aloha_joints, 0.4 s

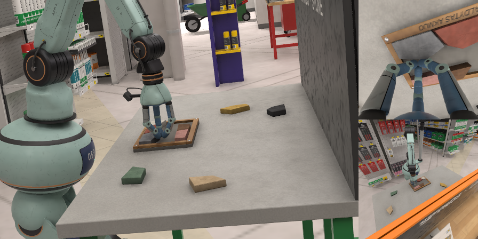R joints 25 16 127 8 28 -75, 323 -157 36, 1 0 -100, 72 69 0, 3, tips 0 -10 147, 9 3 147, -8 5 147. Torso joints 255. Base. Camera 621 -1813 485, -14 96 -24, 99 11 -13
[0.430, 0.284, 2.224, 0.140, 0.491, -1.312, 0.02, 0.000, -0.010, 0.147, 0.009, 0.003, 0.147, -0.008, 0.005, 0.147, 0.255, 0.000, 0.000, 0.000]

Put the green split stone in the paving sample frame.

[0.446, 0.200, 2.280, 0.137, 0.519, -1.323, 0.27, 0.000, -0.031, 0.147, 0.028, 0.016, 0.147, -0.029, 0.017, 0.147, 0.255, 0.000, 0.000, 0.000]
